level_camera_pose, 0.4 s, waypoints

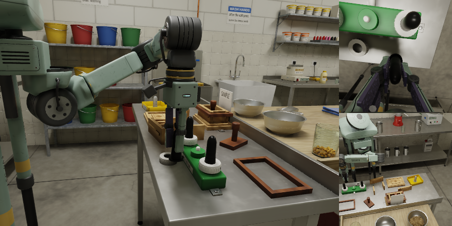R 25 204 495, 0 100 0, 33 0 -94, 22. Base. Camera 1193, 1 26 97, 100 -4 0
R506551374500600500533500406022 B500500500

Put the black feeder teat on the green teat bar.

R510533379500600500533500406020
